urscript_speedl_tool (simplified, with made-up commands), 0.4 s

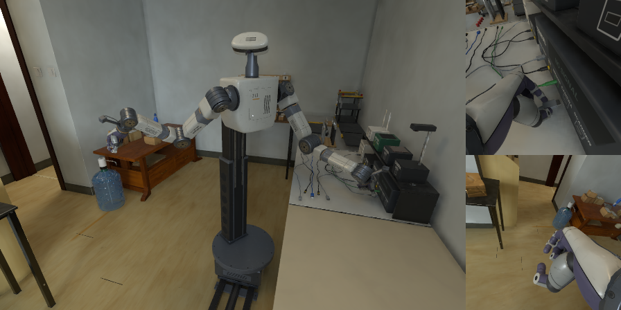R -604 431 1068, -24 94 -23, -69 0 73, 11, tips 17 28 106, 17 66 108, 7 43 74, -10 40 66, -21 39 59. L 742 678 1066, 47 87 -12, -25 0 -97, 4, tips 16 -33 124, 16 -59 125, 7 -45 63, -10 -43 56, -22 -42 51. Base. Camera 719, 0 39 92, 100 1 0

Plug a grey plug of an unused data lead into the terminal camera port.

right: speedl(in_tool([0.000, 0.000, 0.000, 0.00, 0.00, 0.00]), a=5)
right: rq_move(224)
right: set_thumb([0.000, 0.000, 0.000])
right: set_index([0.000, 0.000, 0.000])
right: set_middle([0.000, 0.000, 0.000])
right: set_ring([0.000, 0.000, 0.000])
right: set_little([0.000, 0.000, 0.000])
left: speedl(in_tool([0.013, 0.000, 0.006, 0.00, 0.00, 0.00]), a=5)
left: rq_move(255)
left: set_thumb([-0.003, 0.021, 0.010])
left: set_index([-0.005, -0.018, 0.010])
left: set_middle([0.000, -0.001, -0.002])
left: set_ring([0.000, 0.000, 0.000])
left: set_little([0.000, 0.000, 0.000])
set_base([0.000, 0.000, 0.000])
